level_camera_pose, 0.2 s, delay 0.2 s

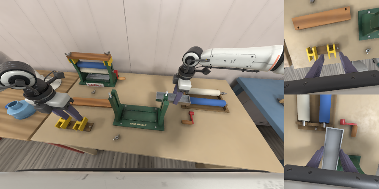R 196 450 341, 0 100 -1, -17 -1 -98, 57. L -335 425 203, 0 100 0, 99 0 -11, 58. Base. Camera 548, 0 77 63, 100 0 0
R549612335500600499483499402057 L416606301500600500599500489058 B500500500

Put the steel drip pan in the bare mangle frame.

R525611341500600499484499401047
